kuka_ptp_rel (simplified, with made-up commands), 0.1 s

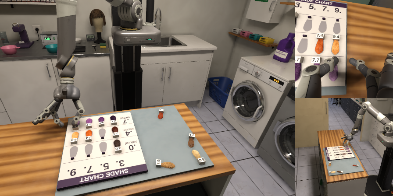R joints 50 56 0 111 -51 -28 107, 509 -380 69, 53 -9 -84, -2 -100 9, 32, tips 0 -28 176, 30 123 158, 0 27 179, -30 121 160. Torso joints 968. Base. Camera 1218 -208 617, -81 24 -53, 26 97 4

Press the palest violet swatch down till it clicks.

PTP_REL {A1 -0.07, A2 0.59, A3 -0.03, A4 -0.41, A5 0.41, A6 -0.11, A7 -0.31}
GRIP(32.7)
